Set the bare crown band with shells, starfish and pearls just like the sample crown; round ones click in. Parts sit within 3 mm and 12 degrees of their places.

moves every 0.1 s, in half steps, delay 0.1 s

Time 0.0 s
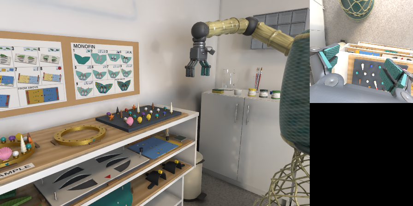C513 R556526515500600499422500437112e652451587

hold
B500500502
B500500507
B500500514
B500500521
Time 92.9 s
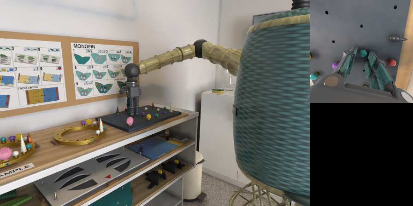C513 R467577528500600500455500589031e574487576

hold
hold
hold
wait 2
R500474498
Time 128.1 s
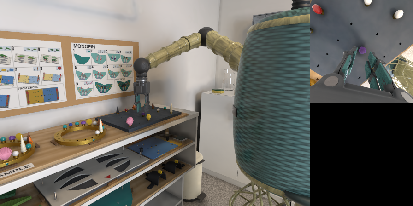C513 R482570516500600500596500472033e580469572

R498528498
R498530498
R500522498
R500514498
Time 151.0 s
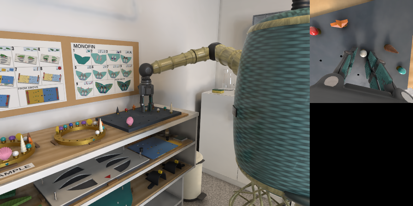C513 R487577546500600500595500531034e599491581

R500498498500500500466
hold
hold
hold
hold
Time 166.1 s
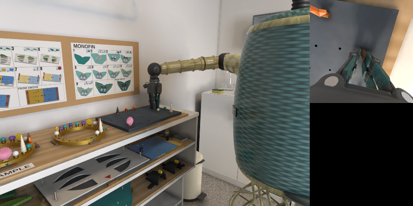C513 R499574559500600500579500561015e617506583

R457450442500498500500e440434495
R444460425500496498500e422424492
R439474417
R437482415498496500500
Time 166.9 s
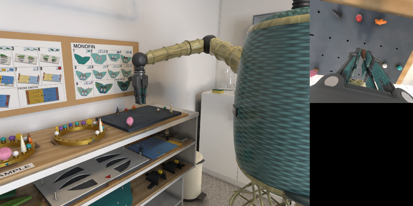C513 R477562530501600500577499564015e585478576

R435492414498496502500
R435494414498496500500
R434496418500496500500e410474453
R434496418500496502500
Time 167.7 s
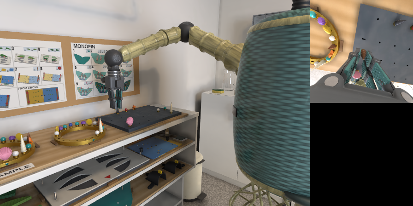C513 R448560493501600500573499568015e544463554

R434498418498496502500
R434500418
R432502418500498502500
R433502416500496502500
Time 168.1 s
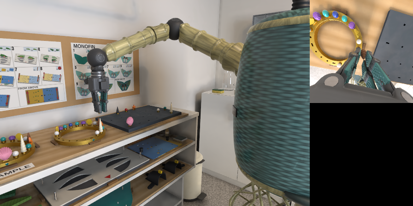C513 R431560472501600500571500570015e522462536

R435502416e431514432
R434504418500496502500
R434506420
R436508421500496502500
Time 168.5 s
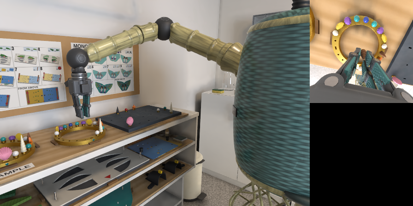C513 R417561453501600500569500572015e507465519

R442512427
R452516444500498502500
R465522459
R480522478
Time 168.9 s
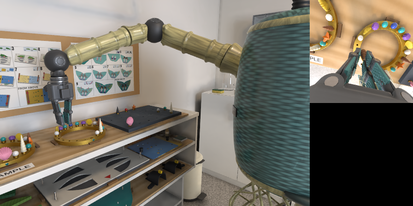C513 R406564440501600500568499574015e499469508

R492520495
R498512500
R500506500
R502502500
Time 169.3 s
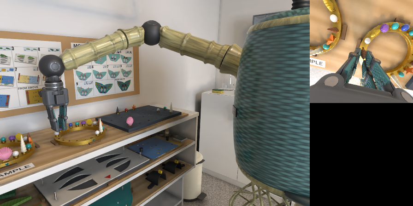C513 R403568437500600500568500574015e496472505

R502500502
R500498502
hold
R500502500
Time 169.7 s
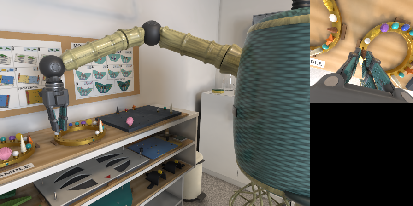C513 R404568437500600500568500574015e496472505

R500514500
R502528502
R500532502
R500528500
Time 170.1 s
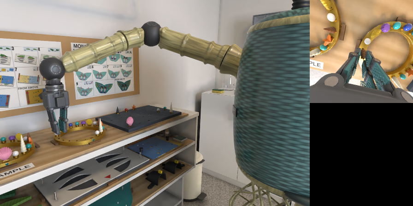C513 R404571437500600500568500574015e495473505

R502518498
R502508500
R500504500
hold
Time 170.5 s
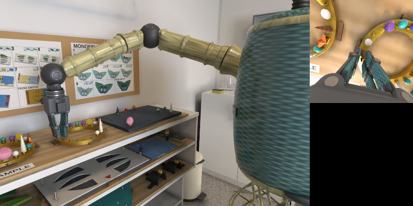C513 R404575437500600500567500574015e495475505

hold
R500498502
R500492500
R500492498
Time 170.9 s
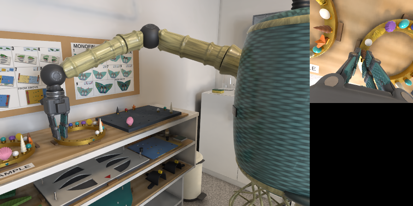C513 R404576437500600500568500574015e495475505

R500496496
R500500498
R500502498
R500506500
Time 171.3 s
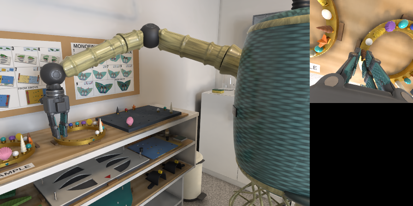C513 R404575437500600500568500574015e495475505

R500506500
R500508498
hold
R500510498
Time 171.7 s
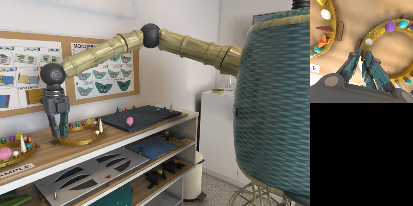C513 R404575437499600500568500574015e495475505

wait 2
R500504498
R500498498
R500496500
R500496502
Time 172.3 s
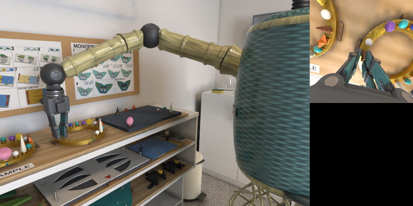C513 R404575437500600500568500574015e495475505

R500500502
R500502500
R500506500
R500506500
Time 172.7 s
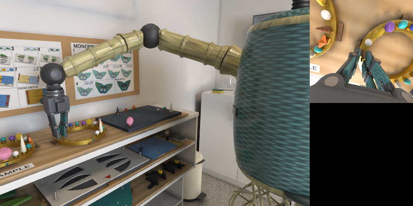C513 R403575437500600500568500574015e495475505

R500508500
R500506500
hold
hold
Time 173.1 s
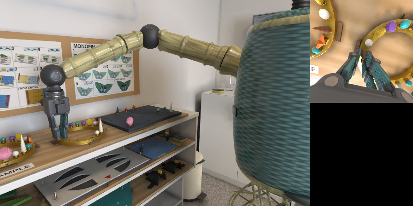C513 R403577437500600500568500574015e494476505

hold
hold
R500508500
R500516498
R500518498
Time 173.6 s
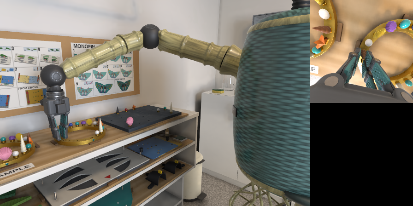C513 R404577437500600500568500574015e494476505

R500518500
R500518500
R500516500
R500508498
R500500500
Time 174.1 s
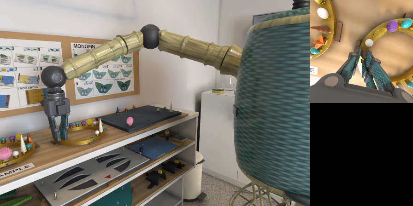C513 R404578437499600500568501574015e494476505

R500496500
R500494500
R500492500
hold
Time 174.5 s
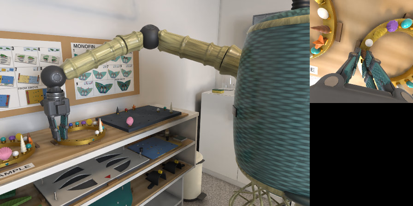C513 R403577437500600499568501574015e494476505

hold
hold
R500504500
R500508500
hold
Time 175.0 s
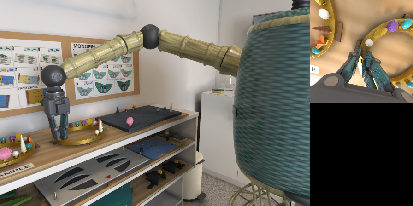C513 R403578437500600499568501574015e494476505

hold
hold
R502504500500500498518
hold
hold
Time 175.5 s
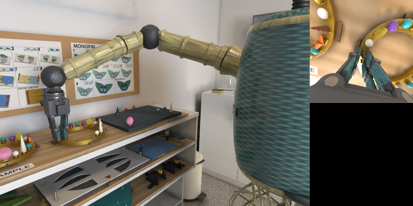C513 R404578437500600500568500574021e494477505

hold
R500498498
hold
hold
hold
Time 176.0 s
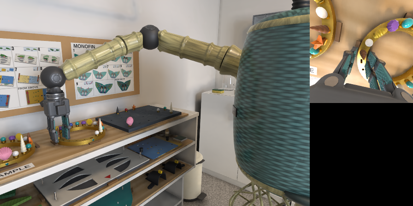C513 R404578437500600500568500574033e494477505

R500478500
R502454502500498500500
R511434515500492500500
R521428534500486500500
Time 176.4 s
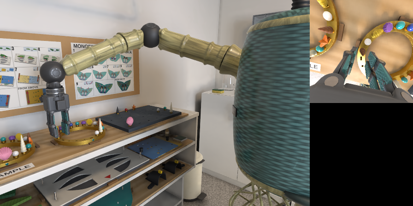C513 R404570439500600500566500576033e497472507

R533446561500478500500
R545470584500470500500
R551484592500466500500
R551488590500466500500
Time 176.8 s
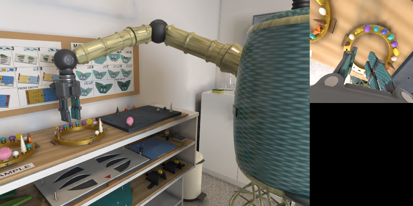C513 R413561455499600500548501587033e508467523

R551492590500466498500
R551492594500466498500
R551494594500466498500
R551496594502466498500
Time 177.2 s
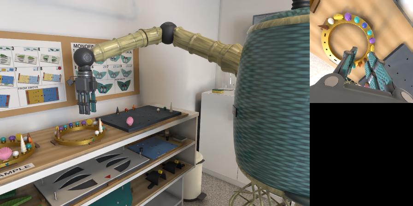C513 R425559476500600499524501597033e522468540

R551496592502466500500
R551496590500466500500
R551498592500466498500e569524562
R551500592500466498500e570526558
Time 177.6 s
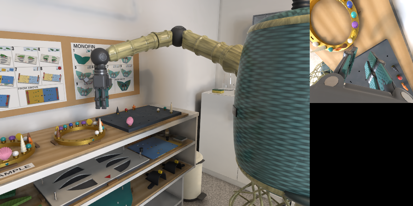C513 R435559494499600500501500600033e535470551

R549500592502466498500e574524554
R551500590502466500500
R551500590500466500500
R551502590500466498500
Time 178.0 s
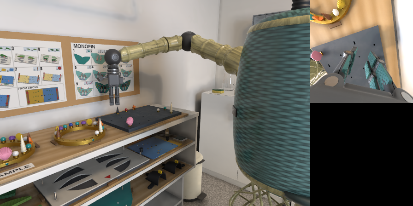C513 R447559517499600500471500596033e556478567

R549504592502466498500
R549502592502466500500
R551504592500466500500
R549506590500466498500
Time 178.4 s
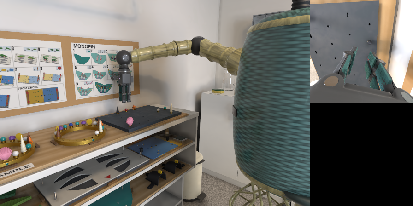C513 R457559536499600500450500587033e569482573

R545510586502468498500
R542512578502470500500
R535516563502476500500
R526522546502482500500
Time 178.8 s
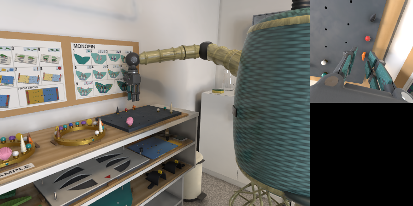C513 R467562554499600500431500572033e584489578

R512522525
R504518506500498498500
R500512498
hold
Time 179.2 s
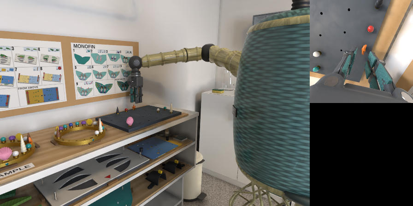C513 R470567559500600500427501568033e588493580

R500500498
hold
hold
R498512498
R496526500
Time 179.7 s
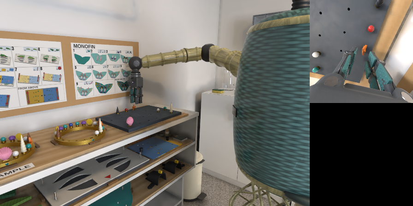C513 R470568559500600500427500568033e587493580

R498532502
R500528500
R500522498
R500516498
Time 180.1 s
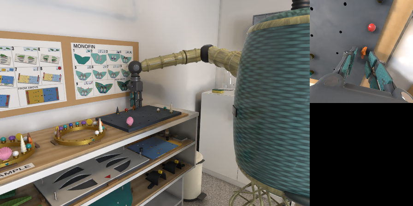C513 R469575560500600500427500568033e586494580

R500510500
R500506500
R500502498
hold
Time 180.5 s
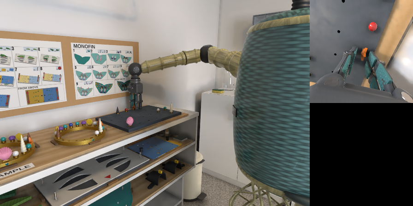C513 R469577560500600500427500568033e586494580

hold
hold
R500498498500500500467
hold
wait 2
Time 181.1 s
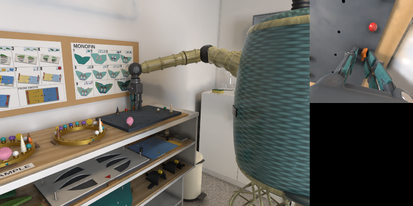C513 R469577560500600500427500568010e586494580

hold
hold
hold
hold
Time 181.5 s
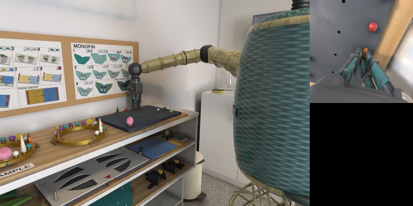C513 R469577560500600500427500568009e586494580

R500478500e508506503
R498456494e504496500
R489446467500508500500e488480495
R473446438502518500500
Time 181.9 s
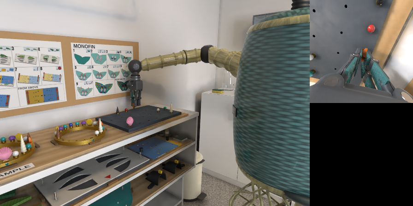C513 R469571558500600500427500569009e587494580

R462458419502524498500
R457472410500526500500
R457482406500526500500
R459486406498526500500
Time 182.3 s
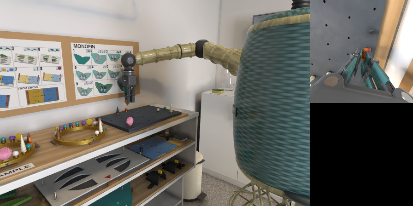C513 R460562540500600501441499581009e576487576

R457490406498526500500
R455490406500526500500
R456490404500528502500e427476462
R456492404498528502500e431482462
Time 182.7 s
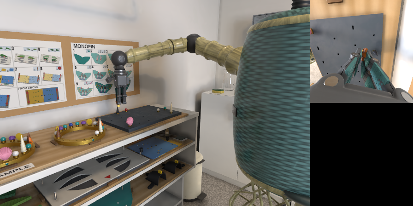C513 R449560517500600501462499592009e556478567

R457494406498526502500
R457496406500526500500
R457496406500526500500
R456496404500528502500
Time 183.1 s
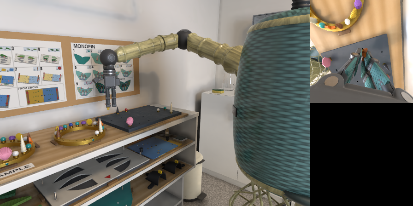C513 R441559499501600500479500598009e544474559

R457498406500528502500
R455498406500526500500
R455498406498526500500
R456500404498526502500e437494437
